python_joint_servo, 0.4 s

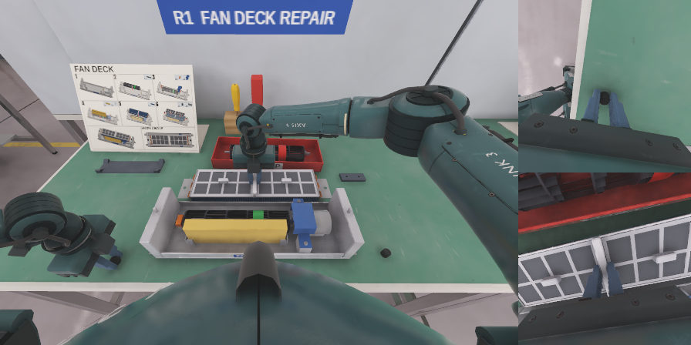R joints 90 6 -107 72 -86 73 -114, 500 13 44, 1 -1 -100, 0 -100 1, 12. L joints 103 92 -132 133 -111 68 -44, 272 349 15, 2 -2 -100, 100 0 2, 17. Torso joints 369. Base. Head 0 47. Camera 109 0 496, 68 0 -73, 0 -100 0
right.servo_j([1.566, 0.098, -1.875, 1.256, -1.493, 1.280, -1.989])
right.gripper.move(0.012)
left.servo_j([1.804, 1.598, -2.301, 2.329, -1.934, 1.195, -0.769])
left.gripper.move(0.017)
torso.move(0.369)
base.move(0.000, 0.000, 0.000)
head.move(-0.002, 0.821)

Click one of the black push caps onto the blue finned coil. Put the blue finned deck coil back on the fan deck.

right.servo_j([1.572, 0.100, -1.873, 1.260, -1.491, 1.287, -1.986])
right.gripper.move(0.000)
left.servo_j([1.803, 1.592, -2.301, 2.328, -1.934, 1.193, -0.764])
left.gripper.move(0.000)
head.move(0.001, 0.820)
